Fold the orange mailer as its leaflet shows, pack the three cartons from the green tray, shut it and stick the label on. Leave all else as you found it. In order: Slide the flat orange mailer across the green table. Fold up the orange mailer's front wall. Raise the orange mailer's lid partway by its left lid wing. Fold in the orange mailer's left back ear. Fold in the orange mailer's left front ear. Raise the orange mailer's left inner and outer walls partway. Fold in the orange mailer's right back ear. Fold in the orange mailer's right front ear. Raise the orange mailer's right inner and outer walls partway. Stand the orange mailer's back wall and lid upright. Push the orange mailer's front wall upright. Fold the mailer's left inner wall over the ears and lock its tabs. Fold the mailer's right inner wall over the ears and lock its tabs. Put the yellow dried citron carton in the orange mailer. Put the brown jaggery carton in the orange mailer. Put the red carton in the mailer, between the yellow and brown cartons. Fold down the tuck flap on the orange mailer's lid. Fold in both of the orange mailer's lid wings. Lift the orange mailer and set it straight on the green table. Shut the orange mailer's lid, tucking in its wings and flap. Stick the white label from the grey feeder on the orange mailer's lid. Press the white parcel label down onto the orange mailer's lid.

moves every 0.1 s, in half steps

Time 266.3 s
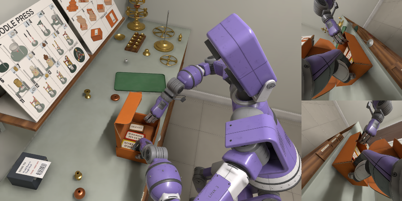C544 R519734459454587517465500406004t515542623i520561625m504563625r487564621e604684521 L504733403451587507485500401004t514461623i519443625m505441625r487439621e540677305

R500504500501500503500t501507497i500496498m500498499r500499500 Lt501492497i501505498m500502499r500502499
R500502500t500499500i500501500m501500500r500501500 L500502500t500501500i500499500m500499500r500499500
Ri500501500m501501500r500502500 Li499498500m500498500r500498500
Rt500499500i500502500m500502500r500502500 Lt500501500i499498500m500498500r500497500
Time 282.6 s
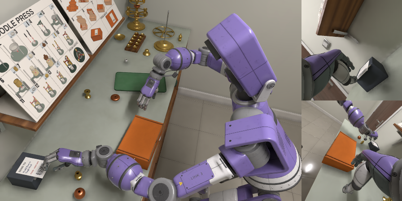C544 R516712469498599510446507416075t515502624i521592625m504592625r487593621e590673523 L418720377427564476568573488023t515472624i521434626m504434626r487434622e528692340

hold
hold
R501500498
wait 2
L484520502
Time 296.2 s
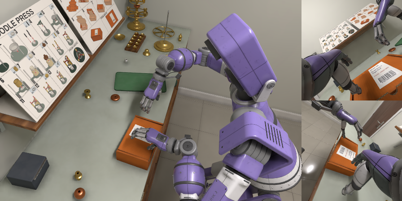C544 R522710464499600509446507416083t515498624i521596625m504596625r487596621e590673522 L507712407441577525569564465082t515502625i521406626m504406626r487406622e553700312

R544486531 L451490420494514498500e508394404
R515496510 L452486420494512498500e518394417
L451486420496512499500e526394431
L452490427496512499500
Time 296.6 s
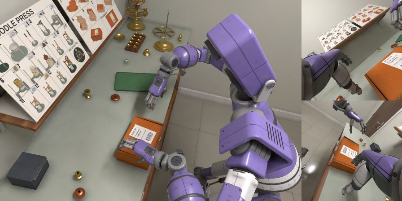C544 R525709467500600508446507416083t515498624i521596625m504596625r487596621e596670525 L496710389445579528566562456083t515503625i521405626m504404626r488404622e556677294

L471492454
L493498486
L498500499500500500500
hold
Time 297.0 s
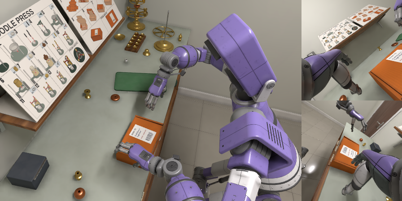C544 R525709467500600508446507416083t515498624i521596625m504596625r487596621e596670525 L494709385446579529565561455083t515503625i521405626m504404626r488404622e559670290

hold
hold
hold
hold
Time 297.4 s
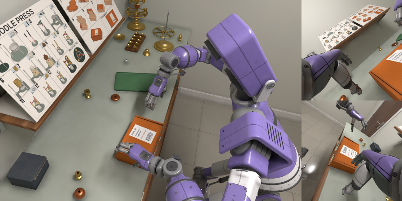C544 R525709467500600508446507416083t515498624i521596625m504596625r487596621e596670525 L494709385446579529565561455083t515503625i521405626m504404626r488404622e559670290

hold
hold
hold
hold
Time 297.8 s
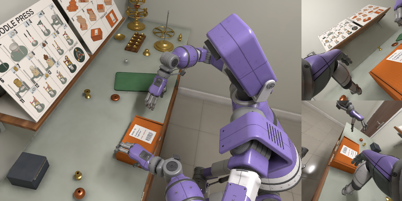C544 R525709467500600508446507416083t515498624i521596625m504596625r487596621e596670525 L494709385446579529565561455083t515503625i521405626m504404626r488404622e559670290

done
